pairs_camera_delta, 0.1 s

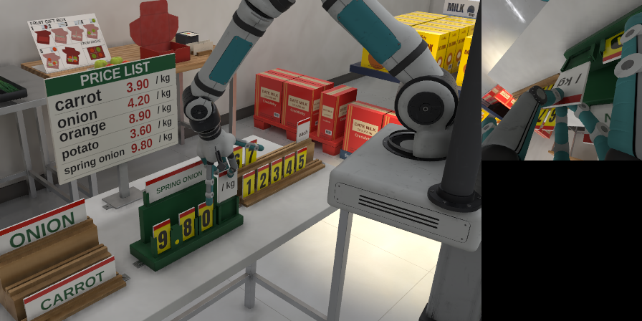R -37 31 1391, 26 67 69, -73 -33 60, 4, tips 0 -9 146, 108 -35 134, 7 9 146, -7 9 147, -108 -35 134. Base. Camera 809, 2 -90 -43

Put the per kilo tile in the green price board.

position x=+0 y=+5 z=+2 rotation rx=+0.1 ry=-0.9 rz=+0.3 grip=-4 thumb thumb_x=+0 thumb_y=+3 thumb_z=-2 index index_x=+0 index_y=+0 index_z=+0 middle middle_x=-2 middle_y=-2 middle_z=-1 ring ring_x=+2 ring_y=-2 ring_z=-1 little little_x=+0 little_y=+0 little_z=+0
